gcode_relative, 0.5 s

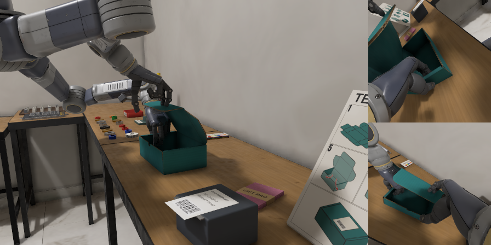R 447 -39 962, 11 17 -98, 99 6 12, 75, tips 15 3 124, 24 90 126, 6 96 124, -10 40 66, -21 39 59. L 501 108 797, 3 0 -100, -8 100 0, 4, tips 14 -33 124, 22 -52 123, 6 -53 123, -11 -44 54, -22 -42 51. Base. Camera 188 -967 1095, 36 91 -20, 93 -37 -3

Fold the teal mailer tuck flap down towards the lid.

T1 G91 G1 X60.0 Y4.0 Z-18.1 A0.5 B-9.3 C0.1 S71.9
T1 M100 (index) -0.7 1.1 -0.7
T1 M100 (middle) -0.3 2.7 -0.1
T2 G91 G1 X0.3 Y0.2 Z-0.3 A0.0 B0.0 C0.0 S0.0
